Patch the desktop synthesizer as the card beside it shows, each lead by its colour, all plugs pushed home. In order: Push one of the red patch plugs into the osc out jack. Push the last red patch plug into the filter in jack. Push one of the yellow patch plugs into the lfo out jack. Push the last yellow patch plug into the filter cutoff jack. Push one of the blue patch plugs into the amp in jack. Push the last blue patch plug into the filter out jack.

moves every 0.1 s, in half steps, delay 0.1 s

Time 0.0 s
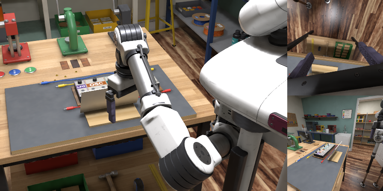C534 R495663475500600501425501433110e528639397

hold
B500499500
B501496500
B503493500
B504489500
B506485500
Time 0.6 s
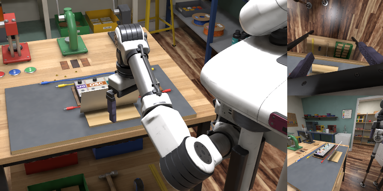C534 R496662476500600501425501433110e529639399

B507481500
B508477500
B509474500
B511470500
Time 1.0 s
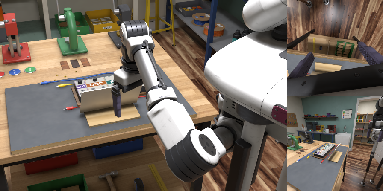C534 R500663484500600501425501433110e533639407

B512467500
B513465500
B513463500
B514460500
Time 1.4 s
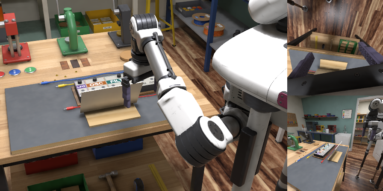C534 R507662496500600501425500433110e540639420

B515457500
B516456500
B517455500
B517453500
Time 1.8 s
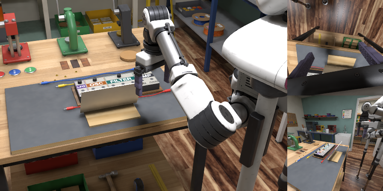C534 R516662513500600501425500433110e549639437

B518452500
B518452500
B518452500
B517451500
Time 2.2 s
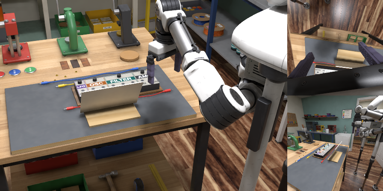C534 R525662531500600501425500433110e559639455

B517451500
B517452500
B517454500
B516455500
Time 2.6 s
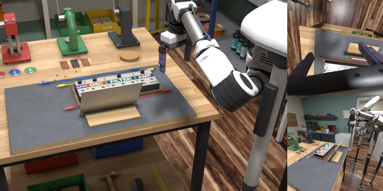C534 R534662547500600501425500433110e566639469

B516457500
B515459500
B514461500
B513463500
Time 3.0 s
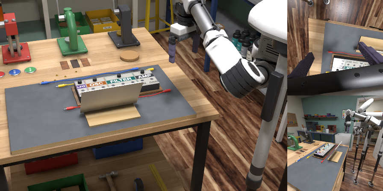C534 R544662565500600501425500433110e577639489

B513465500
B512468500
B510472500
B509476500
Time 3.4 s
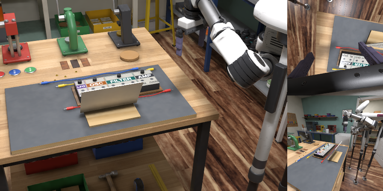C534 R550663578500600501425500433110e583639501

B507479500
B506482501
B505486500
B504490500
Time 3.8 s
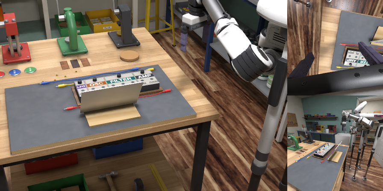C534 R554663585500600501426500433110e587639507

B503494500
B501497501
B503496503
B506492508
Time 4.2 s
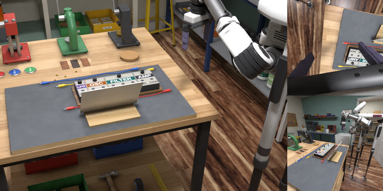C534 R556663587500600501426500433110e588639509

B512486514
B517481520
B522475525
B525471531
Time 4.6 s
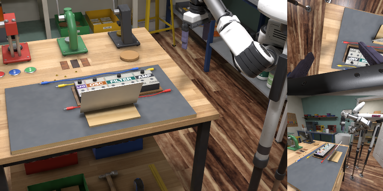C534 R554662590500600501429501430110e591639515

B529467535
B533463539
B536460541
B538458544
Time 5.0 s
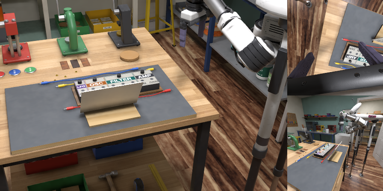C534 R551662596500600501436501423110e595639525

B539457546
B540456548
B540456548
B540456547
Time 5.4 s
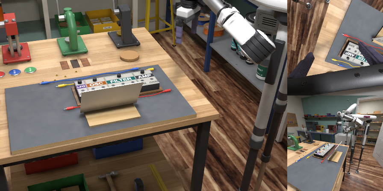C534 R547662603500600501446501416110e599639539

B539457545
B537459543
B534462541
B531465537
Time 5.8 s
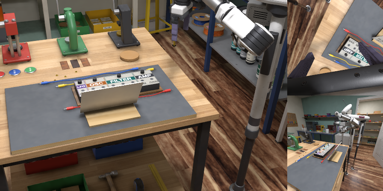C534 R541663610500600501457500410110e601639552

B528469533
B524473529
B520477524
B515482518
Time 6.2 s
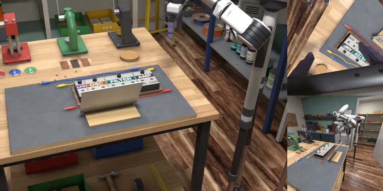C534 R536663614500600501466500406110e602639561

B510488512
B505494507
hold
hold
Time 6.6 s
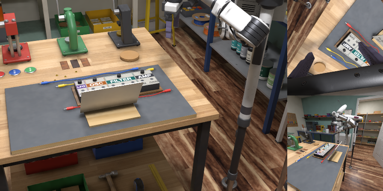C534 R535663615500600501469500405110e602639564

hold
hold
R496500499500502500495
R475504492498514496500e489480509
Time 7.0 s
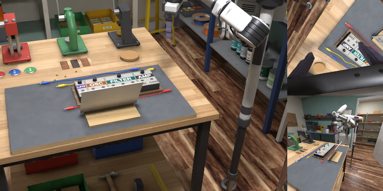C534 R535662615500600501468500405110e602639564

R449508482497528492486e467474513
R423512472495544488500e431488511
R404516466492554488490e410498514
R394518460491560486500e402500520
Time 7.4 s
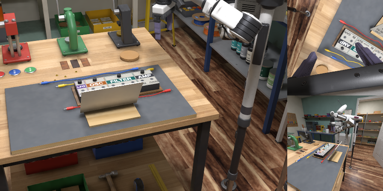C534 R521665610507600497444501417086e590636566

R390518458487562488491e405494528
R389516460485564490500e407496532
R387516459484564491490e411502534
R387518459484564491500e414508536
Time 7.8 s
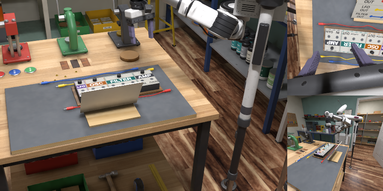C534 R499668602511598484414501448067e571636572

R386518457484564494491e426510536
R386518457481564497500e434510535
R386518457482564500490e441510533
R387518459482564503500e449512530
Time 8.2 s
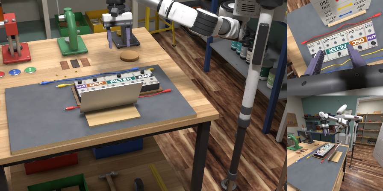C534 R477672593504595469401501489049e557638580

R386518457482566503491e456514528
R384518459482566505500e462516525
R386520460482564508493e467520519
R398528461484564509500e482526503
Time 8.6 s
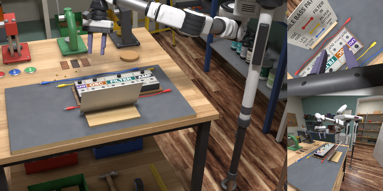C534 R457675586489591460404501528033e550640584

R416538463484564509500e499532486
R441556464485566514500e525540460
R464574468487564515500
R488586468490560515500
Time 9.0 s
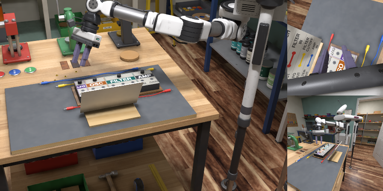C534 R442684578466585460425501566033e548646582

R502588470491552513497
R511580470495538512500e561552450
R512566471499526507500
R511546472500514503500
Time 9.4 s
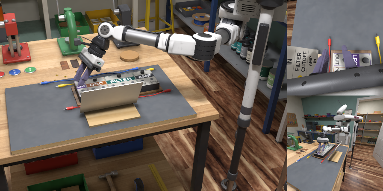C534 R443702571447579470451500587030e563659569

R508532475
R505516486
hold
hold
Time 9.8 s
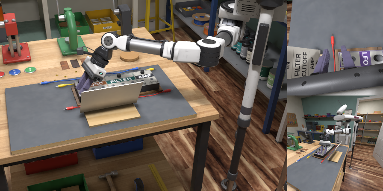C534 R444706568446579472454500589030e565662567

hold
R494506495500500500494
R491512489500502500500
R485522487
R481526486501504499500
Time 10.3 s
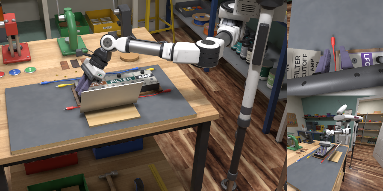C534 R442708566446579472454500589024e564664568

R478530486
R478532486
R481532488
R481530488
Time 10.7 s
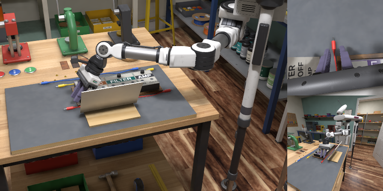C534 R438715563446580473456500590024e560668570

R482526487
R484524488
R490520491
R492514491
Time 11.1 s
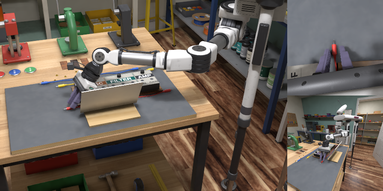C534 R435720561446580473455500590024e557671571

hold
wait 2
R500500500500500500477
hold
hold
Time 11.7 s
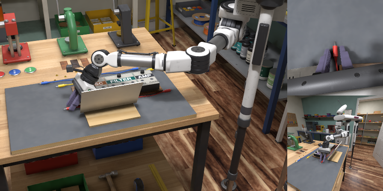C534 R434720560446580473455500589024e557672571

hold
hold
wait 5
R500502503
hold
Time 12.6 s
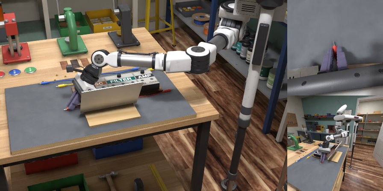C534 R434720560446580473455500589010e557672571

R501502501e494402513
R509492502e495390512
R514480505499498499500
R522468509497500497500
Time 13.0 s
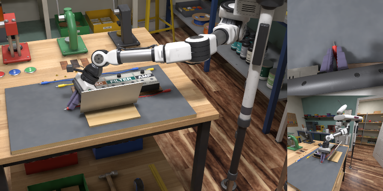C534 R435719560446579473456500590011e556659573

R526456513496500499500
R530450521493504505500
R529452531494508513500
R521452545492516525500e558466480
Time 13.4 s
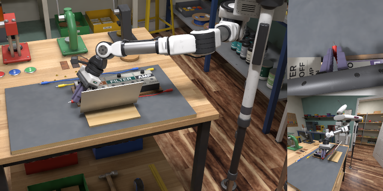C534 R440711564444578471457503590011e564650570

R518454561491522537500
R515454583489530549500
R514456595491536556500
R513456603494542558500
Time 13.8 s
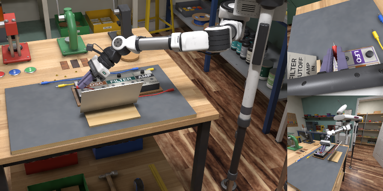C534 R444701578421557477472500596011e577652564

R515456604495544557500
R517458595499548547500
R518462583501554533500
R517468568503560518500
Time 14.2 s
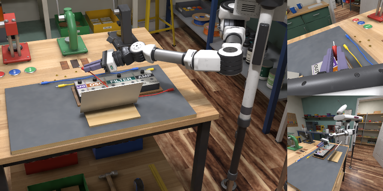C534 R447694597404526504503499600011e588669559

R519474560501564508500
R519478551499564501500
R518478543497562495500
R517484529491552484500
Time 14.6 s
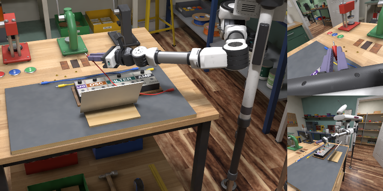C534 R451689608411521539540500592011e588658560

R513490512488534484500
hold
R500500500497504497500
hold
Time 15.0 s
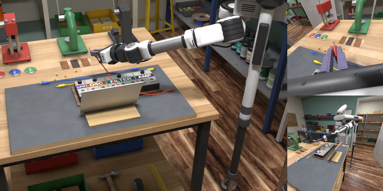C534 R453686612426531559562500578011e582639567

hold
hold
Re507514493
Re509534484
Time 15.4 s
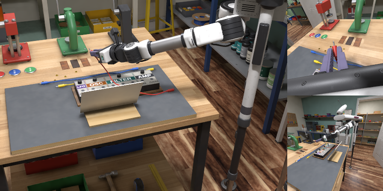C534 R453686612426532559563500578011e582638567

R500500500e513548479
Re512550481
R500498500501500501500e510550482
Re509548484
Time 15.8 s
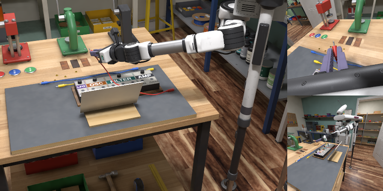C534 R453686612426532559562500578011e584648563

R500498500e506546487
Re508550488
R500498500e504554490
Re506560490
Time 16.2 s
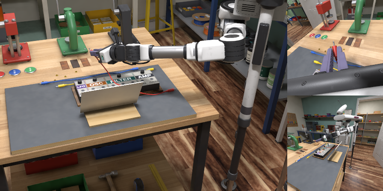C534 R453686612426531559562500578011e585658561

Re501560493
R500500500499500501500e498562496
hold
R500498500
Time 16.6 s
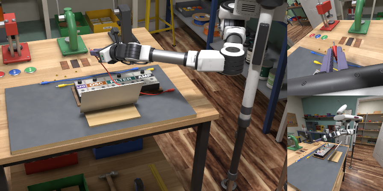C534 R453686612426531559562500578011e586669560

hold
R501500501499506499500
R503504503494520495500
R506506505490536491500
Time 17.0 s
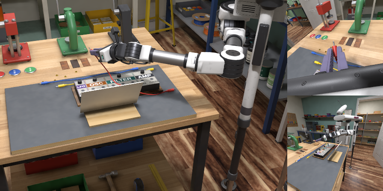C534 R453686612428532561565500576011e584670560

R507508507484546485500
R509510502475546480500
R510510495465538477500
R513510485457528473500e432508528
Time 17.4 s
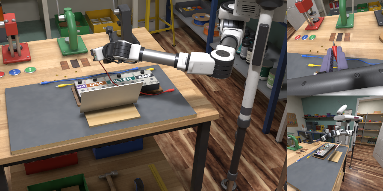C534 R455687613449545573582501557011e575669563

R513510477449516470500
R511516467442508469500
R512510468436506470500
R514510467437504471500
